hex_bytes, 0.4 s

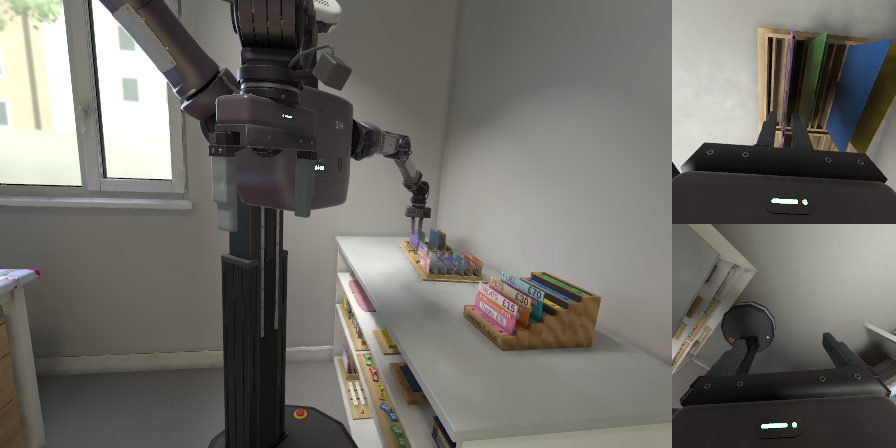R -74 64 379, 0 100 0, -55 0 -84, 110. L 396 320 1534, 0 100 0, 100 0 -3, 20. Base. Camera 1198, 1 19 98, 100 -4 0

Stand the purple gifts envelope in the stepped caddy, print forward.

8008008008008008000008047F68037EC80A801FFF800800800
